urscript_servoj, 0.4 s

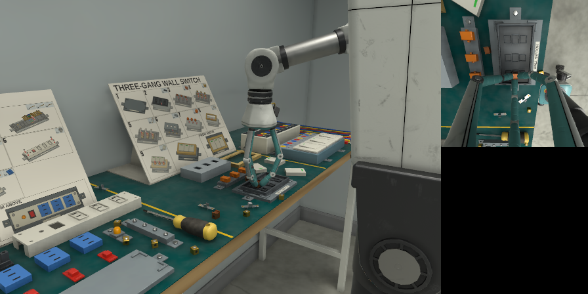R joints 58 79 -77 109 -103 73 61, 393 -373 33, 0 0 -100, -87 49 0, 6, tips 0 -9 199, 10 7 199, -5 3 199. Torso joints 397. Base. Camera -28 354 359, 57 -77 -27, -80 -59 1
servoj([1.0088, 1.3750, -1.3435, 1.8993, -1.7970, 1.2818, 1.0604])
rq_move(247)
set_thumb([0.000, -0.009, 0.199])
set_index([0.010, 0.007, 0.199])
set_middle([-0.005, 0.003, 0.199])
set_torso([0.397])
set_base([0.000, 0.000, 0.0000])

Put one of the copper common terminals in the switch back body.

servoj([0.9985, 1.3675, -1.3483, 1.8911, -1.8058, 1.2692, 1.0624])
rq_move(255)
set_thumb([0.000, -0.001, 0.196])
set_index([0.000, -0.001, 0.194])
set_middle([0.004, -0.001, 0.196])
